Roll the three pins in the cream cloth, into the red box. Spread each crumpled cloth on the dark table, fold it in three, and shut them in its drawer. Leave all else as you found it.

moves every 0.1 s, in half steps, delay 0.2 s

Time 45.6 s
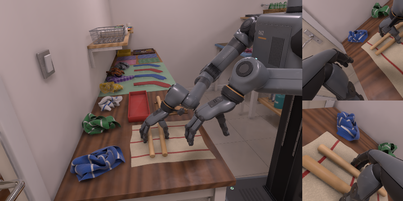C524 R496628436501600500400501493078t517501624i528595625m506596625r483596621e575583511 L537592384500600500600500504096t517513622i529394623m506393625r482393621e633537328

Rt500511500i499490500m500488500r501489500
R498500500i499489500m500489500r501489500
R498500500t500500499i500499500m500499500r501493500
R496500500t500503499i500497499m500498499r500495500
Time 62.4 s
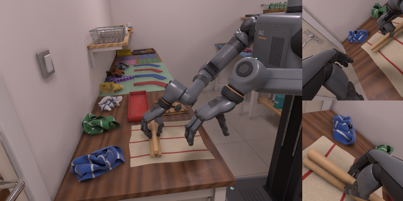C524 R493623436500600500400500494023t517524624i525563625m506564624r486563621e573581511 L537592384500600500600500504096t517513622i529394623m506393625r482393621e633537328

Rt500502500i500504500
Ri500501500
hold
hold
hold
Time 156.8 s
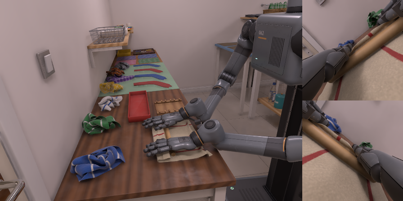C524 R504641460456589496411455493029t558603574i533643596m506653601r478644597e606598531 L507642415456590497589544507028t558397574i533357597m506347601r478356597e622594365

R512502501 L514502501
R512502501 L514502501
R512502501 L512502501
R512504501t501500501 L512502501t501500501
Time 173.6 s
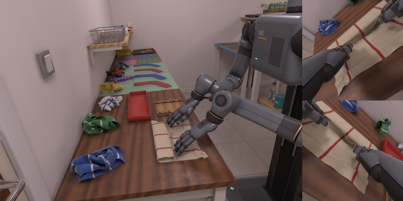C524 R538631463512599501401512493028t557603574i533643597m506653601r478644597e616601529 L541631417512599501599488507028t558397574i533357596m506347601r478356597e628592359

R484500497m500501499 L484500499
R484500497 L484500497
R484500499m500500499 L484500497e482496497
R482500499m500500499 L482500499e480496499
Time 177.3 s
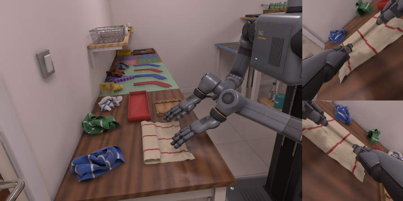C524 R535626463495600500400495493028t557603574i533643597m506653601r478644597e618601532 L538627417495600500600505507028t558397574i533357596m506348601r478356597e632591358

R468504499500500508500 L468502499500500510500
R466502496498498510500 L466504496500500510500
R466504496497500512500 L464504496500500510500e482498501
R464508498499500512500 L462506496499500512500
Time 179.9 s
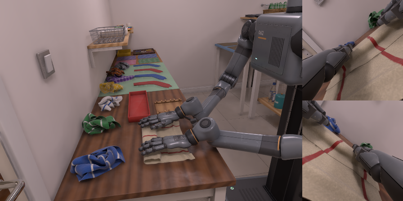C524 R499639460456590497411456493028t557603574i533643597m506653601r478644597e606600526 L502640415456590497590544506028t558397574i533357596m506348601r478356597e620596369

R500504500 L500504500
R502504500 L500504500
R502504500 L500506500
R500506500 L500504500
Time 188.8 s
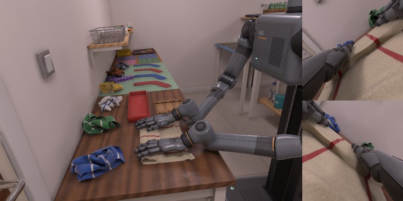C524 R494641459456590496411456493029t560603574i533643596m506653601r478644597e604599523 L497642414456590497589544507028t557397574i533357596m506348601r478356597e617597372

R504504502t501500500 L504504500t501500500
R510504502t502500500 L510502500
R512504503 L512502501
R512502503 L512502503
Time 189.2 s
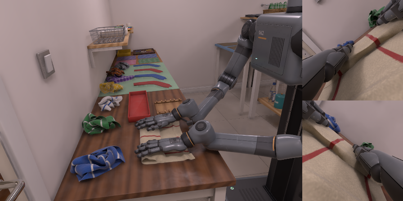C524 R495641459456590496411456493028t557604574i533643596m506653601r478644597e604599523 L498642414456590497589544506028t558397574i533357596m506348601r478356597e617597371

R512502503t500500501 L512502503
R514502503t498500501 L514502501
R514502501t500500501 L514502501
R514504501t499500500 L514502501t501501501
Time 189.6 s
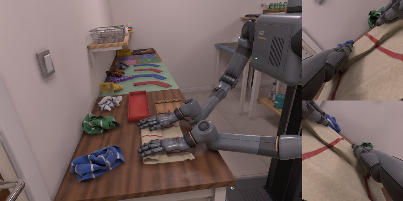C524 R498641460456590496411456493029t559603574i533643596m506653601r478644597e606600524 L501642415456590497589544506028t557396574i533357596m506348601r478356597e620597371

R514504501 L512502501
R514504501 L512502501
R514504501t498501500 L514502501
R512504503t498501500i500499501 L514504501t501500500
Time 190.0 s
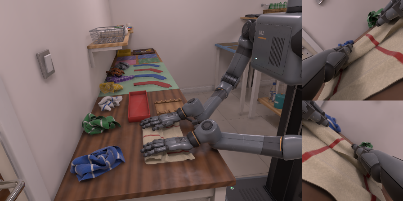C524 R501641460456590496411455493030t559602574i533643596m506653601r478644597e609600525 L504642415456590497589544506028t558397574i533357596m506348601r478356597e622597370

R508504502 L508504500
Rt500500499
Lt501500499i500501501
Ri500498502
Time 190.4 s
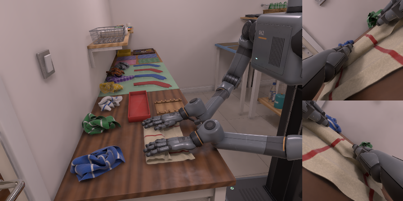C524 R503641460455589496411455493029t557603574i533643595m506653601r478644597e611601526 L506642415456590497589545507028t558397574i533357596m506348601r478356597e625597370

hold
Ri500498503 Li500501502
Rt500500501
Ri500497503
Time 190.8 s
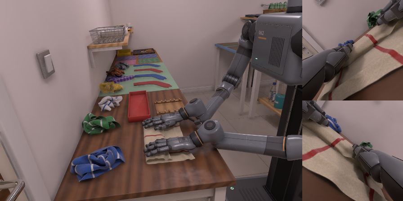C524 R503641460456589496411455493029t558603573i533643595m506653601r478644597e611601526 L506642415456590497589545507028t558397574i533357595m506348601r478356597e625597370

Ri500497504 Lt500500501i500502502
hold
Li500502502
Ri500497503 Lt499500500i500502502
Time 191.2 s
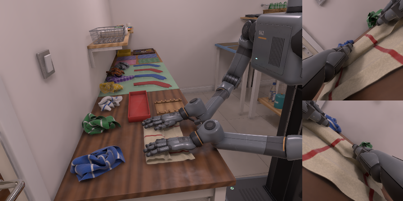C524 R503641460455589496411455493029t558603574i533644596m506653601r478644597e611601526 L506642415456590497589545506028t559397574i533357596m506348601r478356597e625597370

Ri499494506 Lt498499500
Ri499495504 Lt499500500i500502502
Ri500498502 Lt501500500
Ri500498502 Lt501500500
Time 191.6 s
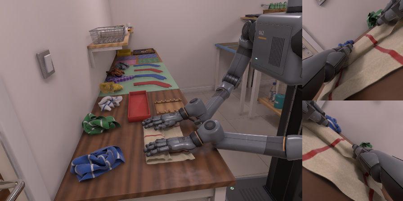C524 R503641460455589496411455493028t558603574i533643596m506653601r478644597e611601526 L506642415455589497589545506028t558397574i533357596m506348601r478356597e625597370

hold
hold
R496504500 L496502500t502501500i500502503
R490504500 L490502500t501500500
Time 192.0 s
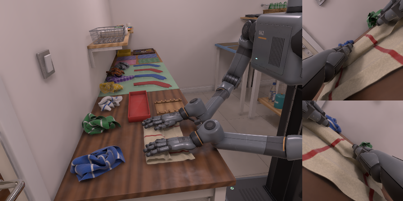C524 R503641460455589496411455493028t558603574i533643596m506653601r478644597e611601526 L506642415455589497589545506028t558397574i533357596m506348601r478356597e625597370

R484504499 L484502499t499500500
R482504499t501500499 L482502499t499500500
R482504499 L482502499t498499500i500501501
R482502499i500497503 L484502497t498499500
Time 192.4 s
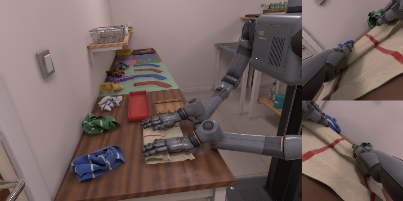C524 R501641460455589496411455493028t558603574i533643596m506653601r478644597e610601525 L505642415456590497589545506028t560397574i533357597m506348601r478356597e623597370

R484502499 L484502497i500501501
R484502497 L484500499t499500500
R482502497i500499502 L482500499i500499499
R482502499t500500501 L482502499
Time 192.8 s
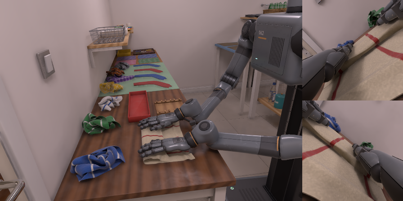C524 R498641460456590496411455493027t558603573i533641597m506653601r478644597e607600524 L501642414456590497589544506027t558397574i533359598m506348601r478356597e620597371

R482502499i500501499 L482502499
R482504499i500501498 L484502499t499500500i500500499
R482504501t500500501i500502498 L484502499t501500500
R484504501 L484502499
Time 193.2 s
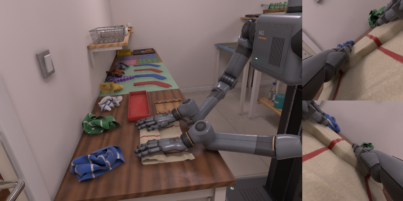C524 R494641459456590496411456493028t559603574i533641598m506653601r478644597e604600523 L497642414456590497589544506028t557396574i533357597m506348601r478356597e617597372

R484504499t499500500 L482502499
R482504499t496502500 L482502497
R484504499t495502500i500501499 L486502497
Rt494502500 Lt500501501
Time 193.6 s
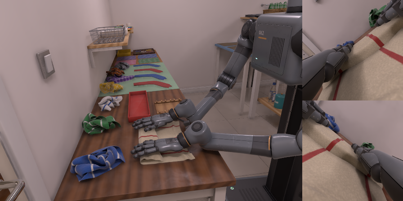C524 R491641459456590496411455493029t560602574i533643596m506653601r478644597e602599521 L494642414456590497589544506028t558397574i533358596m506348601r478356597e615597373

Rt497501500i500499500 L498500500
Rt502499500i500500499
Ri500499500
Rt503498500
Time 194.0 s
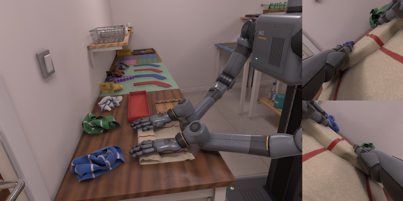C524 R489641459456590496411456493027t555604574i533643596m506653601r478644597e600599520 L493642414456590497589544506028t558397575i533358596m506348601r478356597e613597374

R502494500502500498500 L502494500500500498500t500500499
R508482500502500494500t503499500 L508482500500500494500
R514472501502502490500t501500500 L514472501500500490500t500499499
R518466501502502490500 L520468503499500488500t500499500
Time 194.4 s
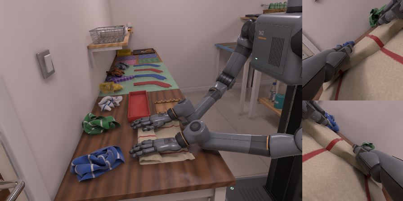C524 R490640460457590497410457493029t557603574i533642596m506653601r478644597e601599521 L493641414457590497590543507028t558397574i533358596m506348601r478356597e613597373

R524468501503500488500 L524470503499500488500
R528472503501500486500 L530472503501500486500
R534474504501500484500 L536474502501500484500t500501500
R540476504503500482500 L542476502501500482500t501500500e505490476
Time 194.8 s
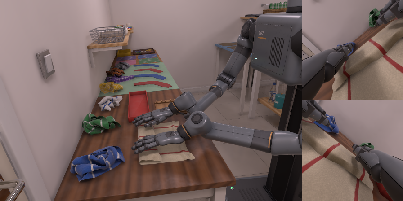C524 R494635460464593498407464493028t558603574i533642596m506653601r478644597e601599522 L497635414464593497593537507028t558397574i533358596m506348601r478356597e614595370

R544478504503500480500 L546478504501500480500t500500501e505490478
R548480502501500480500 L548480504501500478500e507492482
R548482502501500480500 L548482504501500478500t499500500e507494486
R546484504503500478500 L546486504501500478500t500500499e505494488
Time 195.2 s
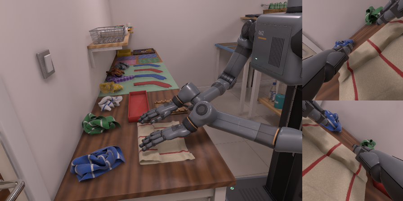C524 R504629460478598499403478493028t558603574i533642596m506653601r478644597e604599524 L507630415478597498597522507028t559397574i533358596m506348601r478356597e615593365

R542486504503500478500 L544488502501500478500t498499500i500501501
R540488502501500478500e498500500 L540488502501500478500t498499500
R538490502501502478500 L536490504501500480500i500501501
R534492504503500478500 L534492504501500480500t501500500i500499500
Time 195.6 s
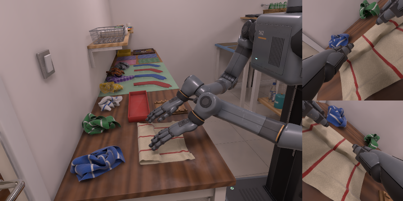C524 R514626461493600500401493492028t558603574i533642596m506653601r478644597e606600524 L518627416494600499600506507028t559397574i533358597m506348601r478356597e617592363

R530494501503500480500 L532494501501500480500t499500500
R528494501501500482500 L528496501501500482500t499500500
R520496501501500488500 L518496501501500488500t500500499
Lt501500500i500499499
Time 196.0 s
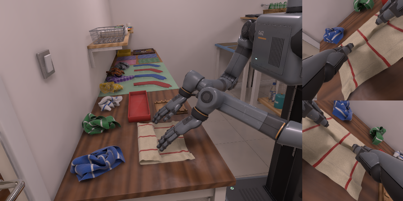C524 R522624462508600501401509493028t558603574i533642596m506653601r478644597e605600523 L525625416508600500599492507029t560398574i533357597m506348601r478356597e616592362

L502500500500500498500t498499500
Lt498499500
Li500499499
R500502500 L500502500
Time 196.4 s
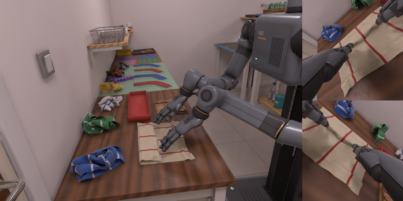C524 R524624462512599501401512493028t558603574i533642596m506653601r478644597e605600523 L527625416512599500599488507029t559397574i533356596m506348601r478356597e616592362

R502506500 L502504500
R504508502 L504506500
R504508502 L504506500
R504506500 L504506500502498500500
R504508500 L504508500
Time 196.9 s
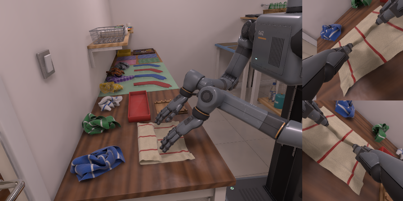C524 R524625462512599501401512493028t558603574i533642596m506653601r478644597e606600523 L528626416512599500599488507029t558397574i534356595m506348601r478356597e617592362

R502508500500502500500 L502508500
R502510500 L502510500
R500510500 L502510500
R500510500 L502510502
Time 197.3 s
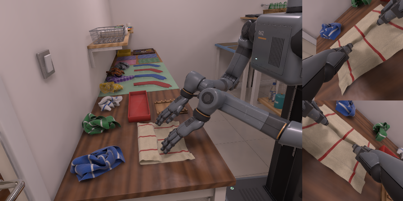C524 R525627462512599501401512493028t558603574i533642596m506653601r478644597e607601523 L528627416512599501599488508029t558397574i534356595m506348601r478356597e618592362

R500510500 L500510502
R498512500 L498510500
R496510500 L496510498
R496508500 L494510500
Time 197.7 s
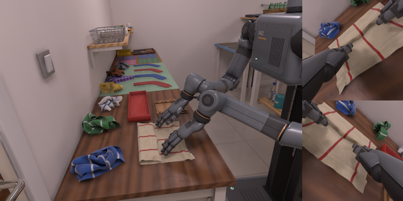C524 R525629462512599501401512493028t558603574i533642596m506653601r478644597e608601523 L529629417512599501599488507029t558397574i534356595m506348601r478356597e618592363

R494506500 L494506500
R494502500 L494502500
R494500500 L494500500
R492500500 L492500500
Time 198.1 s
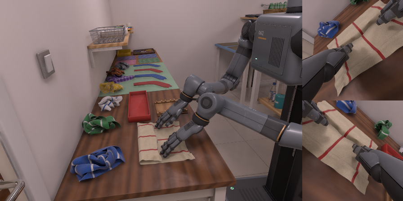C524 R524631462512599501401512493028t558603574i533642596m506653601r478644597e607601523 L528631416512599501599488507029t558397574i534356595m506348601r478356597e618593363

R490500500 L490500500
R490500500 L490500500
R490500500 L490498500
R492500500 L490498500
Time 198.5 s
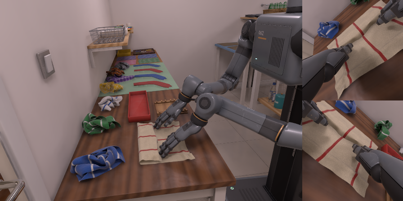C524 R522631462512599501401512493028t558603574i533642596m506653601r478644597e606600523 L526632416512599501599488507029t558397574i534356595m506348601r478356597e617593363

R492500500 L490500500
R490500500 L492502498
R490498500 L492500498
R492500500 L490500500
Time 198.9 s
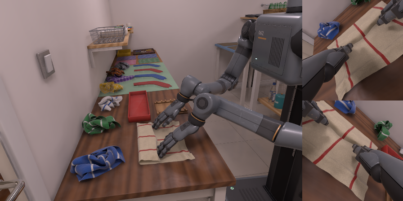C524 R520631462512599501401512493028t558603574i533642596m506653601r478644597e605600522 L524631416512599501599488507029t558397574i534356595m506348601r478356597e615592364

R494500500
hold
L500498500
hold
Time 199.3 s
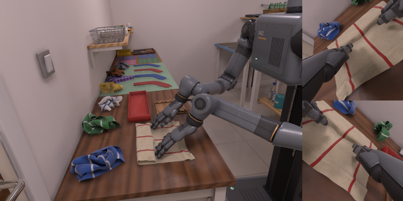C524 R519631462512599501401512493028t558603574i533642596m506653601r478644597e603600521 L522632416512599501599488508029t558397574i534356595m506348601r478356597e614592364

hold
R502500500 L502500500
R512496501 L512496501
R522490501498498500500 L520490501498500502500
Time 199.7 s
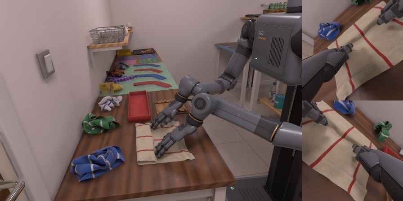C524 R518631461512599501401512493028t558603574i533642596m506653601r478644597e603600521 L522631416512599501599488507029t558397574i534356595m506348601r478356597e614592364

R518482501498498506500 L516482501498500506500
R506476500499500512500 L506476502500500510500
R498476500499500518500 L498476502499502516500e513494487
R492480500499500520500 L492482500499502522500
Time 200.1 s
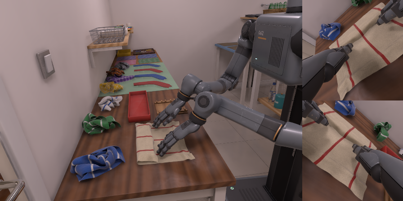C524 R521629462510599500401510492028t558603574i533642596m506653601r478644597e606600523 L525629416510599500599490508029t558397574i534356595m506348601r478356597e616592363

R486490499499500522500 L486492499499500522500
R478502497497500522500 L478502499499500520500
R468510497497500520500 L468508499497500522500
R458514498499500520500 L460514496499500522500
